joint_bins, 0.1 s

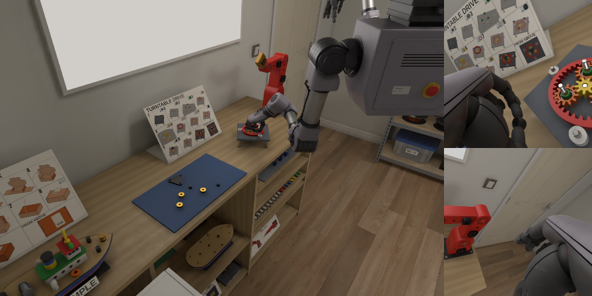R joints 78 -23 73 161 115 -173, 622 38 645, 0 0 -100, 100 0 0, 96, tips 15 -12 123, 26 105 124, 5 106 125, -16 106 122, -40 102 103. L joints 3 2 90 -36 -82 75, 444 390 118, 1 5 -100, -29 -96 -5, 4, tips 15 -33 108, 22 -57 109, 5 -45 63, -12 -43 55, -28 -40 51. Torso joints 762. Base. Camera -902 567 891, 84 -1 -54, -1 -100 0

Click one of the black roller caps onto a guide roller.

128 128 128 128 128 128 255 128 128 128 128 128 128 128 128 128 128 128 128 128 128 128 136 123 116 121 128 134 0 128 128 128 128 128 128 128 128 128 128 128 128 128 128 128 128 128 128 128
